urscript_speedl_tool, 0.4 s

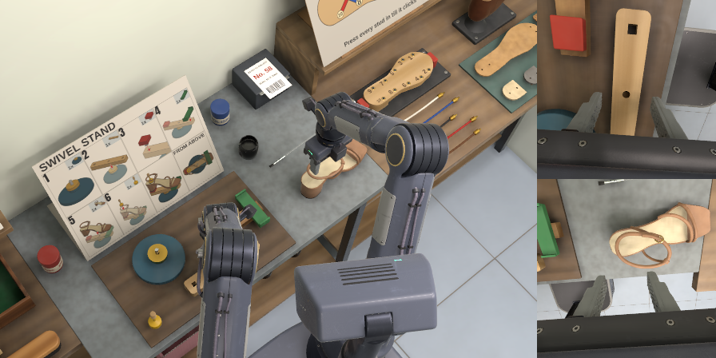R 200 1611 924, 0 100 0, 78 0 62, 52. L -42 1730 718, 0 100 0, 63 0 -78, 62. Base. Camera 2590, 4 88 48, 100 -4 0

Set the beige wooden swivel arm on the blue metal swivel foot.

speedl(in_tool([0.000, 0.000, 0.000, 0.00, 0.00, 0.00]), a=5) # right
rq_move(135) # right
speedl(in_tool([0.000, -0.002, 0.074, 0.01, 0.01, 0.00]), a=5) # left
rq_move(111) # left
set_base([0.000, 0.000, 0.000])
